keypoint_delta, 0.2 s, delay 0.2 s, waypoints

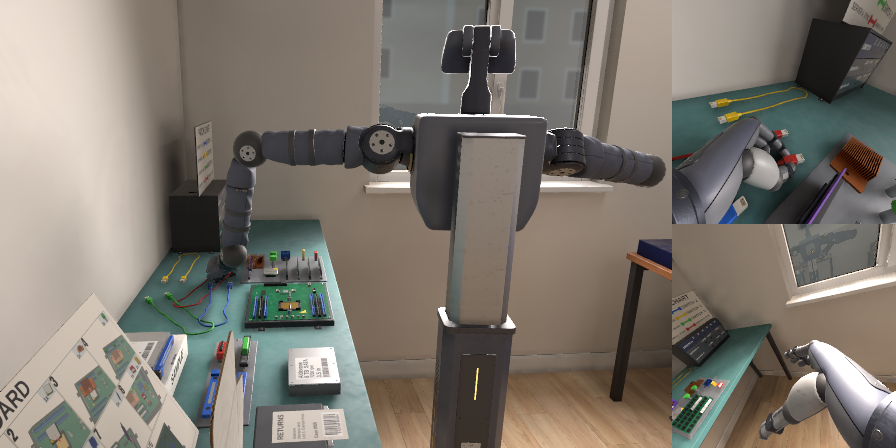R 424 297 1679, -82 57 -5, -6 0 100, 96, tips 15 -12 123, 21 106 124, 4 106 125, -13 107 122, -28 104 102. L -331 564 1556, 23 67 70, 95 0 -31, 1, tips 16 -35 124, 16 -59 125, 6 -45 62, -10 -43 56, -22 -42 51. Base. Camera 577, 0 25 97, 100 -1 0

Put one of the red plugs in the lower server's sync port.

R499498500502504501502502501t500500500 L489467519497499501506499499t502488496i502513495m500499500r500500500l500500500 B500500500
